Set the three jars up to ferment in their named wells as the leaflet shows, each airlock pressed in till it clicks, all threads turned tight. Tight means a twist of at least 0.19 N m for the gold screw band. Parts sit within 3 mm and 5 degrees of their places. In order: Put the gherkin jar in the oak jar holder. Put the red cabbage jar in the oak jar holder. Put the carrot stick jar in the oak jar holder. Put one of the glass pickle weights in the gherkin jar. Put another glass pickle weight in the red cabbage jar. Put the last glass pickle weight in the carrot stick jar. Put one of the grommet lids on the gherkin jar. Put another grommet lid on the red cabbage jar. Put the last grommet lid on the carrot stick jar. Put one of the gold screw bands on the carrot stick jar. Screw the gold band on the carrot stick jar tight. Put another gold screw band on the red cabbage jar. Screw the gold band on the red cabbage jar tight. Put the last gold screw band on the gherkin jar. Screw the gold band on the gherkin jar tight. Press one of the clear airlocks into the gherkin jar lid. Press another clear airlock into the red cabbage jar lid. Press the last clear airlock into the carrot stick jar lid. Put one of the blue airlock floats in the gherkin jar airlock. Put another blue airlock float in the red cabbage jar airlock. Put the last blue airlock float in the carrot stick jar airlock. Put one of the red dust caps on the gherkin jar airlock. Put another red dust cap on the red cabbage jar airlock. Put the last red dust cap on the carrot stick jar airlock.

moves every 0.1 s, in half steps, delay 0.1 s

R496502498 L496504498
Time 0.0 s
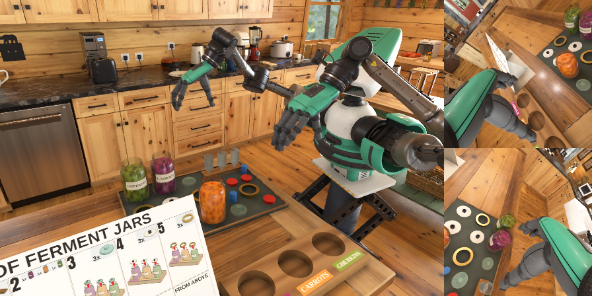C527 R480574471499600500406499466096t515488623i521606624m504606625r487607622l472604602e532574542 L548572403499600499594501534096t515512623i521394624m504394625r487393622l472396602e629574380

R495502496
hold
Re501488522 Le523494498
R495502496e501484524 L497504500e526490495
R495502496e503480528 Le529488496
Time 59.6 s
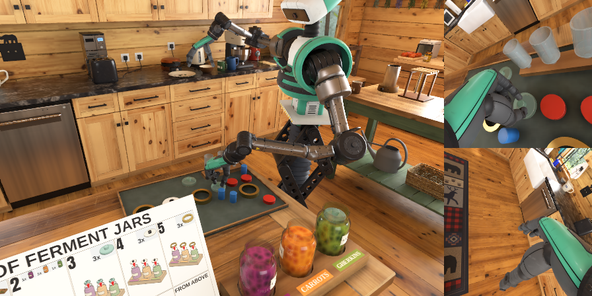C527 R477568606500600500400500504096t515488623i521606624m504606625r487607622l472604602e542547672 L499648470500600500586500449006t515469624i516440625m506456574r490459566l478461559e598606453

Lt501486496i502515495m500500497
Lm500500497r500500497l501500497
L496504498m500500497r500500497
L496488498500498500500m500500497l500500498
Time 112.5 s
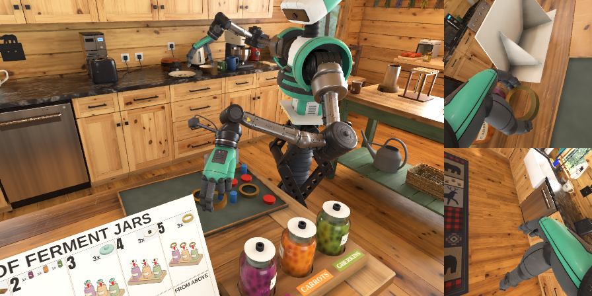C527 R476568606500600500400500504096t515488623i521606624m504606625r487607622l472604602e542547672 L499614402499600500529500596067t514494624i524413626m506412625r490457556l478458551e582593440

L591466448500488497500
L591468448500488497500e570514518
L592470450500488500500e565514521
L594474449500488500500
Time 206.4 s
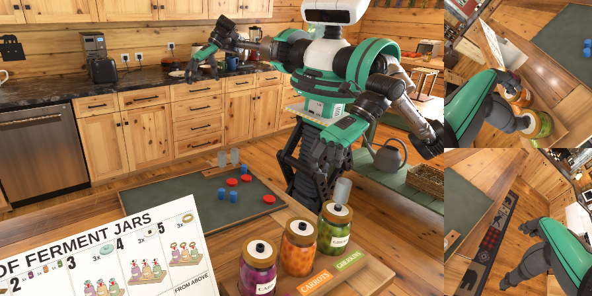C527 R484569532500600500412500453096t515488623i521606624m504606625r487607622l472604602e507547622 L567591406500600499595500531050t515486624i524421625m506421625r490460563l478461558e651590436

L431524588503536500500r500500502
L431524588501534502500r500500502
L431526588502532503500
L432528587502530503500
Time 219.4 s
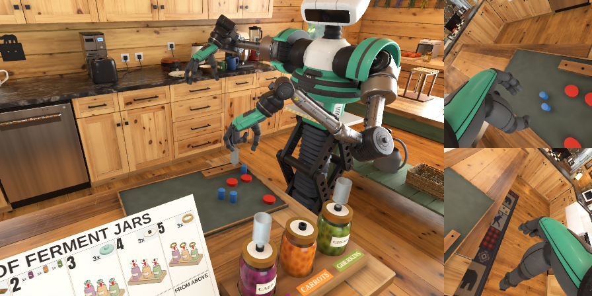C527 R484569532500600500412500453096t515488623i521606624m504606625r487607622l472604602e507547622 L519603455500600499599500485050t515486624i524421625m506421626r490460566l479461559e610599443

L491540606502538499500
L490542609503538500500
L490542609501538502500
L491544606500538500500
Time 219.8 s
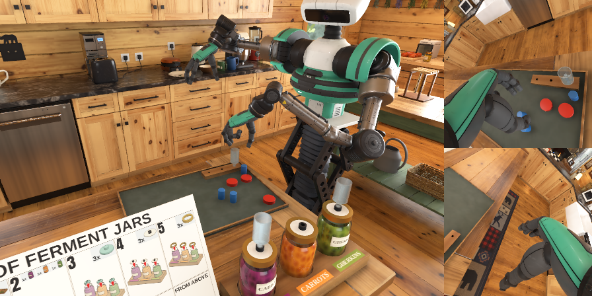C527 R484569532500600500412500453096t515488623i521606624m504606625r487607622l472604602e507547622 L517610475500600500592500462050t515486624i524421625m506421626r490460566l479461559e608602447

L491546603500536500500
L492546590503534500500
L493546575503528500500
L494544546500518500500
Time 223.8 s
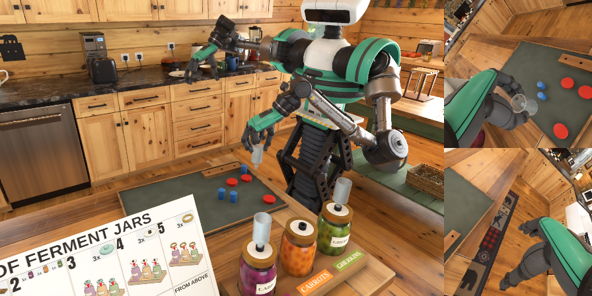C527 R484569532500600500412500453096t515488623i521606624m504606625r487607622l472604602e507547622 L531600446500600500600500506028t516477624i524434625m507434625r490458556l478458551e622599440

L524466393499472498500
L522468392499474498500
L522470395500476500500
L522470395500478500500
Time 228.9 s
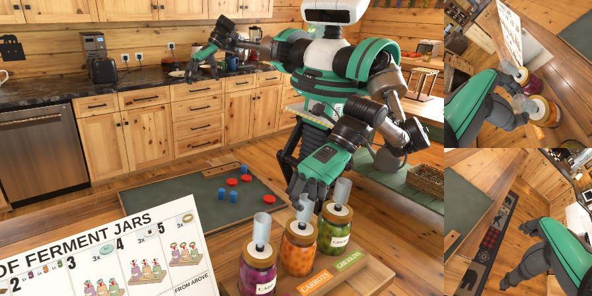C527 R484569532500600500412500453096t515488623i521606624m504606625r487607622l472604602e507547622 L549597377500600500587500549034t515479624i524431625m507431626r490457556l478458551e628586430

L494470499t500503500m500494499r500503504l501503503
L483476520t500501500r500502506l500501504
L470492544l500501504
L461516568r500500504
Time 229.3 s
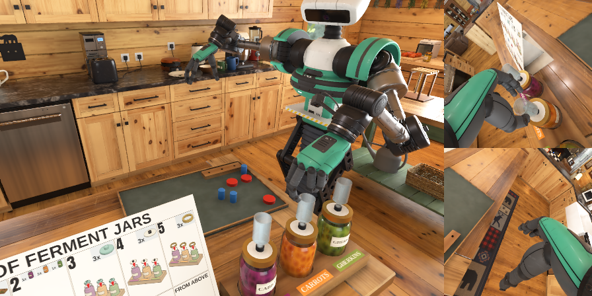C527 R484569532500600500412500453096t515488623i521606624m504606625r487607622l472604602e507547622 L548592380500600500587500549043t515483624i524425625m507424625r490460562l478460555e627585430

L455536580
L453548584r500500502l501500502
L451552585r500500502
L453554584502498499500
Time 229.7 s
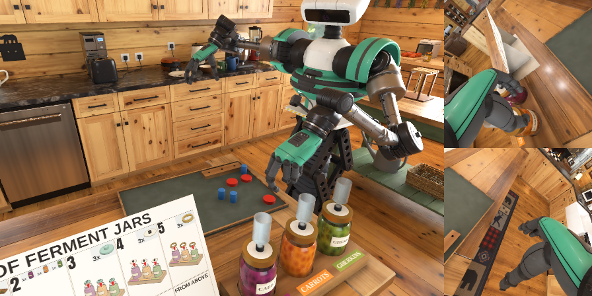C527 R484569532500600500412500453096t515488623i521606624m504606625r487607622l472604602e507547622 L539598397500600500587500549043t515482624i524425625m507424625r490460565l479461558e626591433

L454558583l500500501
L454558583l500500501
L454558583
L453560582501498502500
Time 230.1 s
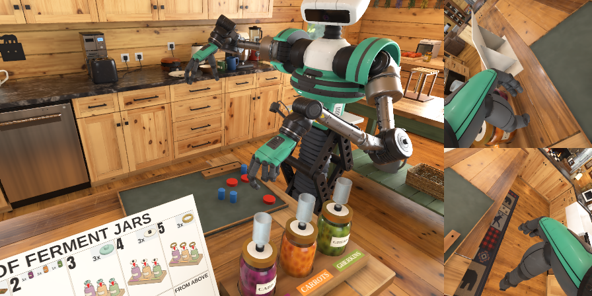C527 R484569532500600500412500453096t515488623i521606624m504606625r487607622l472604602e507547622 L530609415501600500587500550043t515482624i524425625m507424625r490460566l479461559e624598438

L455560580
L456562579
L456564579
L456566579500498500500
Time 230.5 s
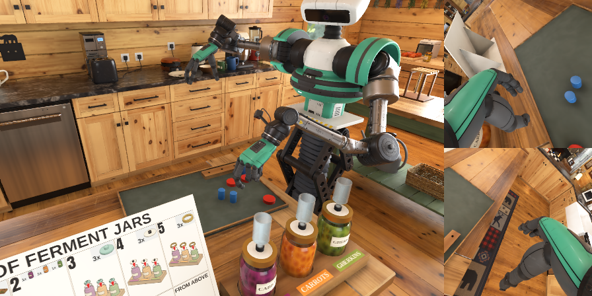C527 R484569532500600500412500453096t515488623i521606624m504606625r487607622l472604602e507547622 L522621432500600500586500551043t515482624i524425625m507424625r490460566l479461559e620604445

L458566575
L463562564
L471558551
L481550529
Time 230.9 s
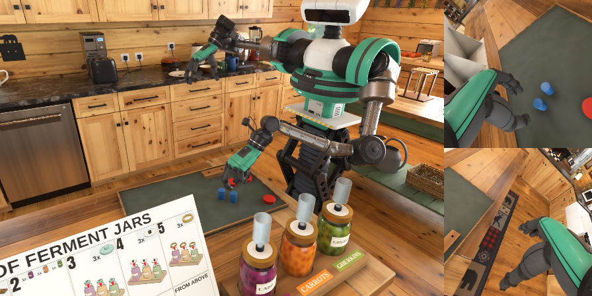C527 R484569532500600500412500453096t515488623i521606624m504606625r487607622l472604602e507547622 L514635448500600500586500551043t515482624i524425625m507424625r490460566l479461559e614610455

L490542510
L496526501
hold
hold
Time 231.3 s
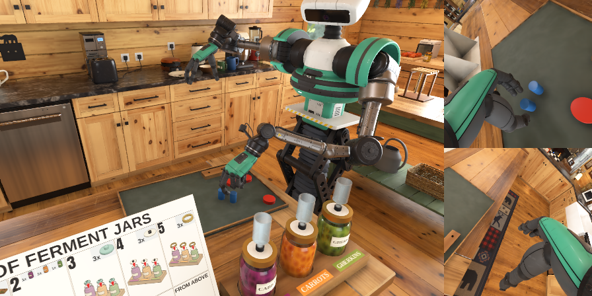C527 R484569532500600500412500453096t515488623i521606624m504606625r487607622l472604602e507547622 L513640450500600500586500551043t515482624i524425625m507424625r490460566l479461559e614611456

hold
L495520496t500495500i500505500m500505500
L494536495
L494540495t500495500i500505500m500505500
L495532496500498500500t500496500i500505500m500505500
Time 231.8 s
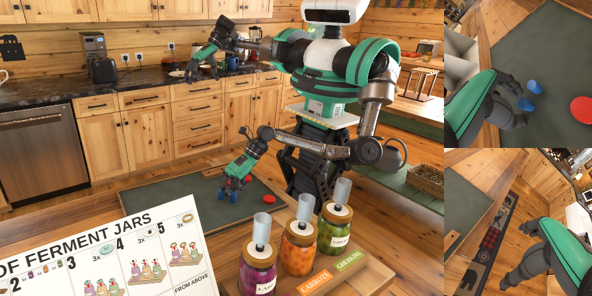C527 R484569532500600500412500453096t515488623i521606624m504606625r487607622l472604602e507547622 L513644449500600500586500551034t515478624i524430625m507429625r490460566l479461559e615612457

L496520498t500496500i500505500m500505500
Lt500496500i500505500m500505500
Lt500495500i500505500m500505500
Lt500495500i500505500m500505500
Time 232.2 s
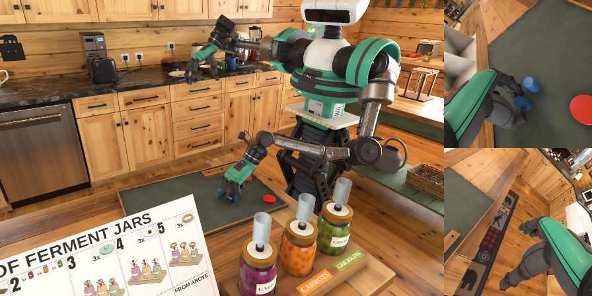C527 R484569532500600500412500453096t515488623i521606624m504606625r487607622l472604602e507547622 L512647449500600500585500552025t515474625i524435625m507434625r490460566l479461559e615612458

Lt500495500i500506500m500505500
Lt500499500i500502500m499500500
Lt501494498i499503499m500501499r500500499
Lt501489497i499504498m500503498r500500497l500499498
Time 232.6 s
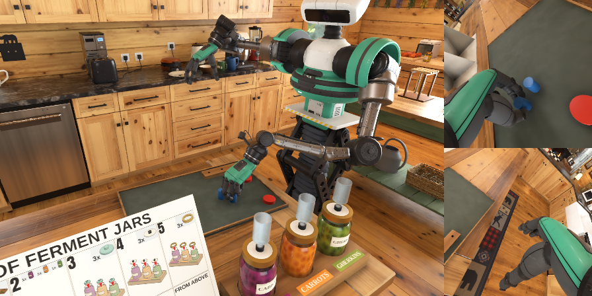C527 R484569532500600500412500453096t515488623i521606624m504606625r487607622l472604602e507547622 L512647449500600500585500552019t515472625i524439626m506438626r490460566l479461559e615612458

Lt501487496i499506498m500505498l501500497
L496502498r500500497l501500497
L498488497i499507498m500506498r500500497l501499498
L502468493t502489497r500500497l500500498
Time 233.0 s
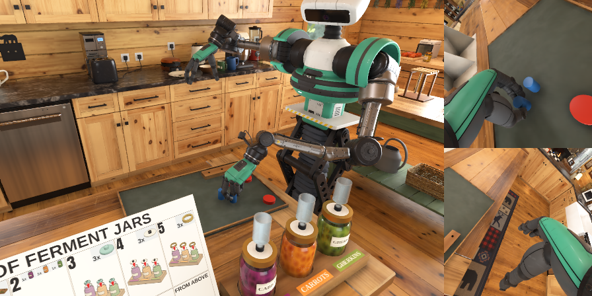C527 R484569532500600500412500453096t515488623i521606624m504606625r487607622l472604602e507547622 L513647449500600500585500552017t514470624i524438626m506438625r490460563l479461557e615612458

L513450483500502500500r500500497l500500498
L524438472
L536428461r500499497l500499498
L543422454502502499500
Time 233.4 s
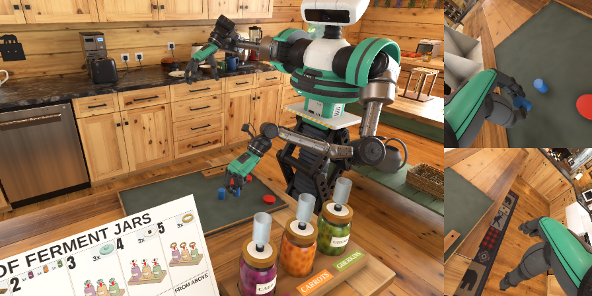C527 R484569532500600500412500453096t515488623i521606624m504606625r487607622l472604602e507547622 L516637447499600500586501551017t515470624i524438626m507438625r491460559l479461554e617611455

L548420450502504499500
L551420448500504497500r499499499l500499498
L553422447499504498500
L554426445500506500500e559466459
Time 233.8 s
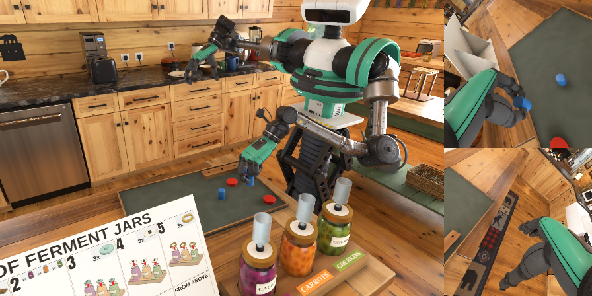C527 R484569532500600500412500453096t515488623i521606624m504606625r487607622l472604602e507547622 L528618436500600500587500550017t515470624i524438626m507438625r490459557l478459552e624605445

L556428444502506499500t503489497r500499499
L559430442502506499500
L558432440502506499500
L559436439500506500500
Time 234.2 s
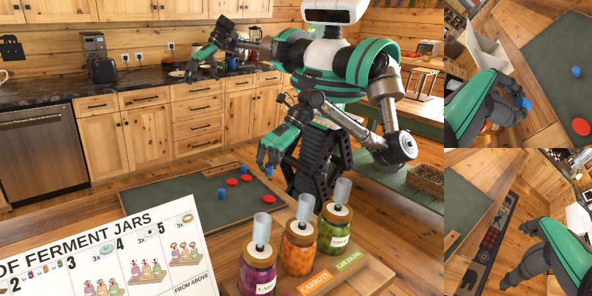C527 R484569532500600500412500453096t515488623i521606624m504606625r487607622l472604602e507547622 L539604426499600500589500546017t516470624i524438626m507439625r490458556l478459551e631600440

L563440437500506500500
L564444435502506499500
L565446433502506499500
L568452430500506500500e549482496
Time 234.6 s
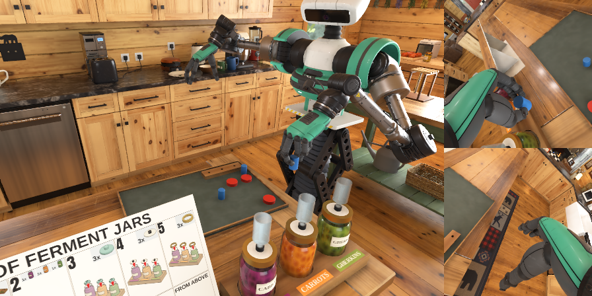C527 R484569532500600500412500453096t515488623i521606624m504606625r487607622l472604602e507547622 L555590413499600500591500542017t516470624i524438626m507439625r490458556l478459551e641592434

L570458429499508498500e546488501
L571468431500508497500
L563480437502508499500
L551500448500506500500
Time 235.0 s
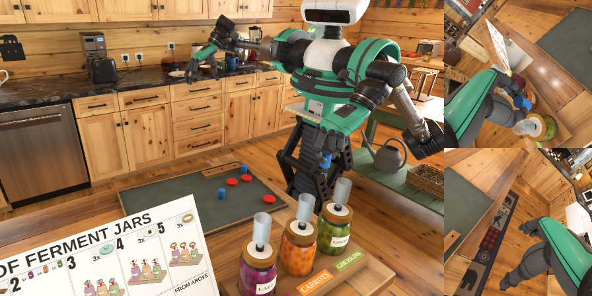C527 R484569532500600500412500453096t515488623i521606624m504606625r487607622l472604602e507547622 L568582401500600500593500537017t516470624i524438626m507439625r490458556l478459551e645589433

L528518467500504500500
L508528484
L496522495
hold
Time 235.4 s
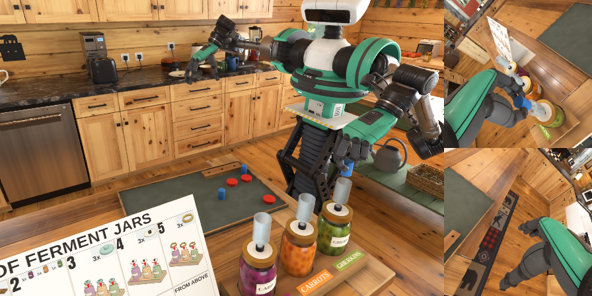C527 R484569532500600500412500453096t515488623i521606624m504606625r487607622l472604602e507547622 L576585394500600500594500534017t516470624i524438626m507439625r490458556l478459551e649590435

hold
hold
hold
L493502498t501489497i498508497m499505498r500499500l500499500
L490502497
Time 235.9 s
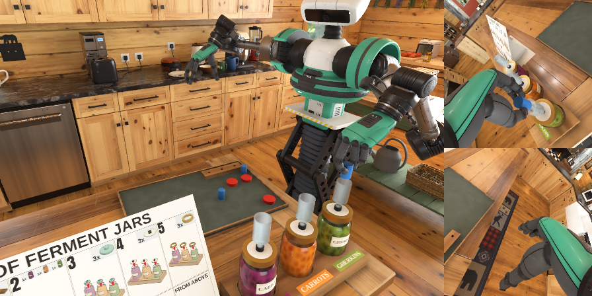C527 R484569532500600500412500453096t515488623i521606624m504606625r487607622l472604602e507547622 L576585394500600500594500535017t516470624i524438626m507439625r490458556l478459551e649590435

hold
hold
L493500498
hold
hold
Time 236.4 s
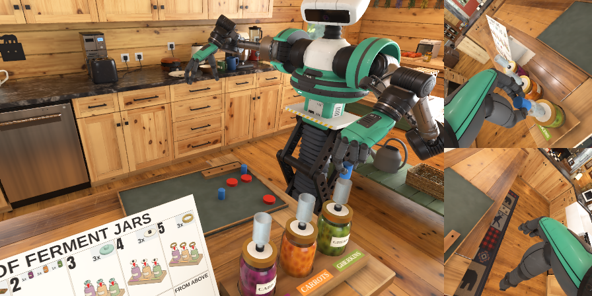C527 R484569532500600500412500453096t515488623i521606624m504606625r487607622l472604602e507547622 L576585394500600500594500535017t515470624i524439625m506439625r490457556l478458551e649590435

L495512496
L496522495
L496528495
L495528496
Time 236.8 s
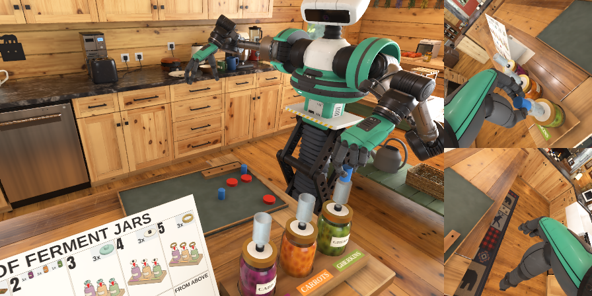C527 R484569532500600500412500453096t515488623i521606624m504606625r487607622l472604602e507547622 L576587393500600500594500535017t515470624i524439625m506439625r490457556l478458551e649591436

L493526498
L493520498
L493512498
hold
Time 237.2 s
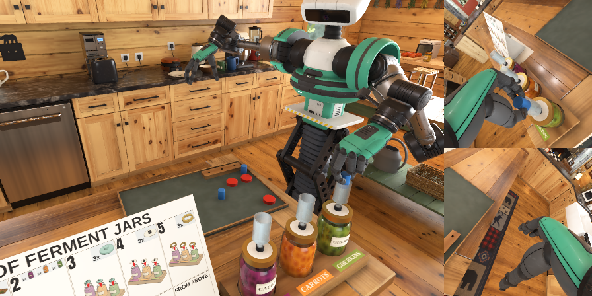C527 R484569532500600500412500453096t515488623i521606624m504606625r487607622l472604602e507547622 L576592393500600500594500535017t515470624i524439625m506439625r490457556l478458551e650593438

hold
L495504496t501491498i499505499m500503499
L495506496t500497500i500502500m500501500
Lt500501500i500499500m500499500
Lt500501500m500498500
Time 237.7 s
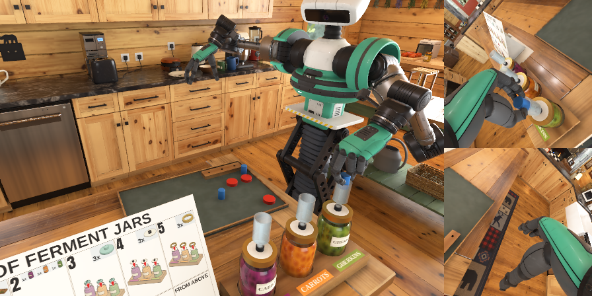C527 R484569532500600500412500453096t515488623i521606624m504606625r487607622l472604602e507547622 L576592393500600500594500535018t515471624i524438626m506439625r490457556l478458551e650594438

Lt500501499i500498499m500497500
L495500496t500502500i500497500
L495480496t500504500i500493500m500493501r500501501l500501501
L493462498m500493501r500500503l500500503
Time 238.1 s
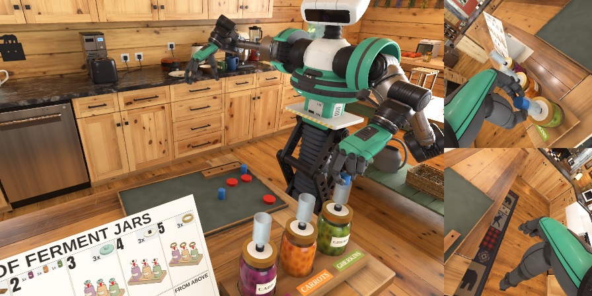C527 R484569532500600500412500453096t515488623i521606624m504606625r487607622l472604602e507547622 L576592393500600500594500535023t515474624i524435625m506436625r490457556l478458551e650593438

L493468498t500501500i500497500r500500504l500501504
Lm500499500r500501503l501502506
Lr500503504
Lr500502504l500500502
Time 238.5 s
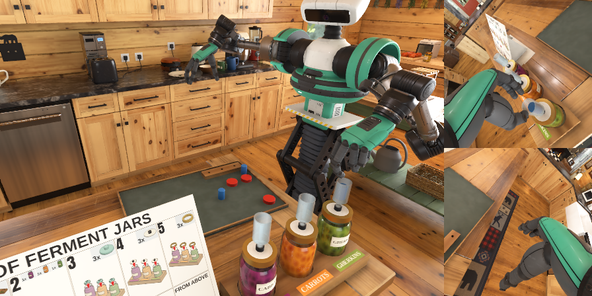C527 R484569532500600500412500453096t515488623i521606624m504606625r487607622l472604602e507547622 L576587393500600500594500535030t515476624i524431625m506430625r490458560l478459555e649591436

L492502499t500503500i500497500m500497500r500501505l500500502
L479508508500502500500t500505500i500495500m500495500r500500502
L464514522500506500500r500500502
L446522537500510500500l501501501
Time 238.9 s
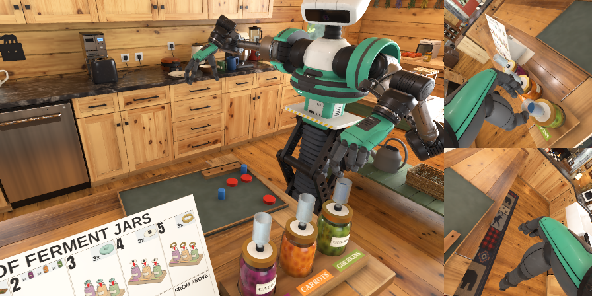C527 R484569532500600500412500453096t515488623i521606624m504606625r487607622l472604602e507547622 L575587394500600500594500534035t515478624i524428625m506428625r490460565l478460559e649591436

L431530551500510500500
L418538560501512502500
L411542565503514500500
L411544568501516502500
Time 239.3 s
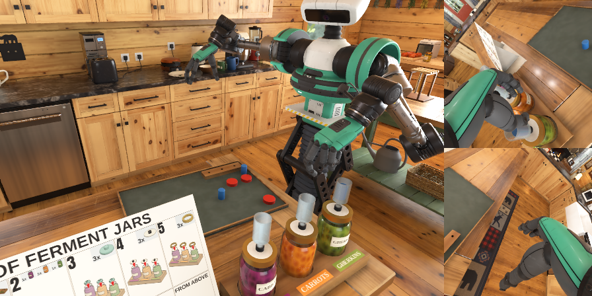C527 R484569532500600500412500453096t515488623i521606624m504606625r487607622l472604602e507547622 L563593404500600499596500527040t515480624i524426625m506426625r490460566l479461560e645593436

L411544568501514502500
L411546568501514502500
L412548567501514502500
L414550565501514502500
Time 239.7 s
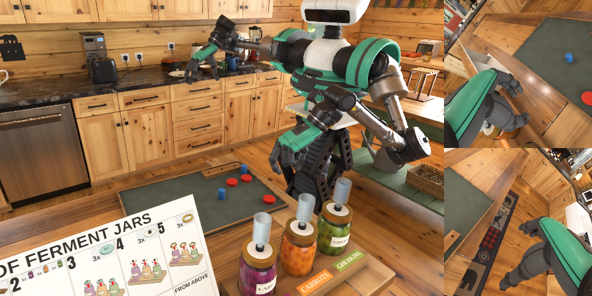C527 R484569532500600500412500453096t515488623i521606624m504606625r487607622l472604602e507547622 L543602420501600500599499516040t515480624i524426625m506426625r490460566l479461560e632598438

L414552565501514502500e465528526
L413554564501514502500
L415556563501514502500
L417560563500514500500
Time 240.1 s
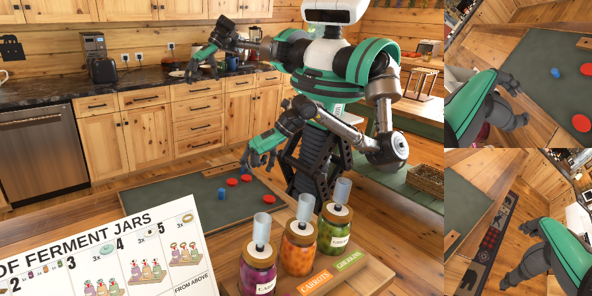C527 R484569532500600500412500453096t515488623i521606624m504606625r487607622l472604602e507547622 L528611433501600500600499506040t515480624i524426625m506426625r490460566l479461560e622602442

L419564562498514501500
L421568558500514503500
L427574553501512502500
L439576542501512502500
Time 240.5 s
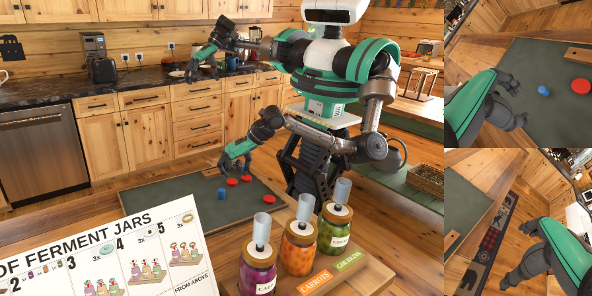C527 R484569532500600500412500453096t515488623i521606624m504606625r487607622l472604602e507547622 L512623446501600500600499496040t515480624i524426625m506426625r490460566l479461560e610604448

L454576532501510502500
L473564515500506503500
L488550501
L496530495
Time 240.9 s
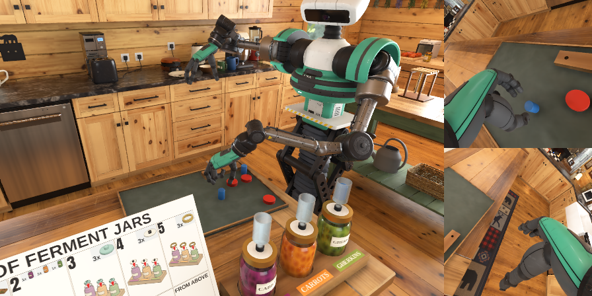C527 R484569532500600500412500453096t515488623i521606624m504606625r487607622l472604602e507547622 L502637454500600500599500489040t515480624i524426625m506426625r490460566l479461560e604606454

L496516495500500500500
hold
hold
hold
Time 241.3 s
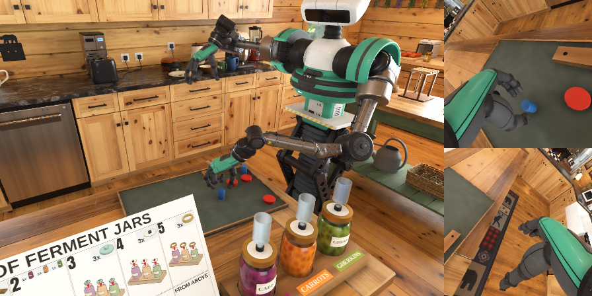C527 R484569532500600500412500453096t515488623i521606624m504606625r487607622l472604602e507547622 L502640454500600500599500488040t515480624i524426625m506426625r490460566l479461560e605607455

hold
L498504497
L499506496
hold
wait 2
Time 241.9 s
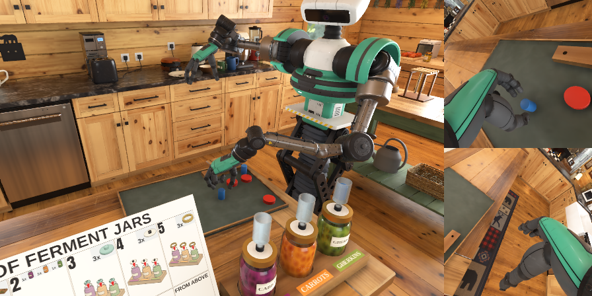C527 R484569532500600500412500453096t515488623i521606624m504606625r487607622l472604602e507547622 L503640453500600500599500488040t515480624i524426625m506426625r490460566l479461560e605607455

L493520498t500495500i500505500m500505500
L493534500
L494540499t500495500i500505500m500505500
L495532496t500496500i500505500m500505500
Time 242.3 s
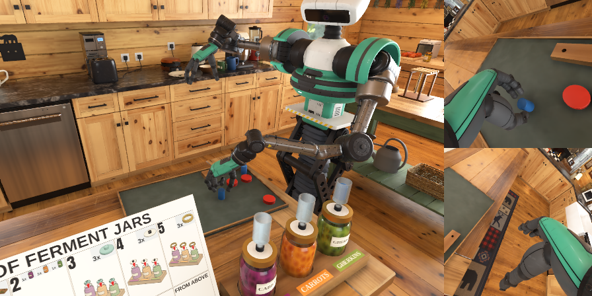C527 R484569532500600500412500453096t515488623i521606624m504606625r487607622l472604602e507547622 L502644454500600500599500488031t515476624i524430625m506430625r490460566l479461560e605607455

L495520496t500496500i500505500m500505500
Lt500496500i500505500m500505500
Lt500496500i500505500m500505500
Lt500496500i500505500m500505500
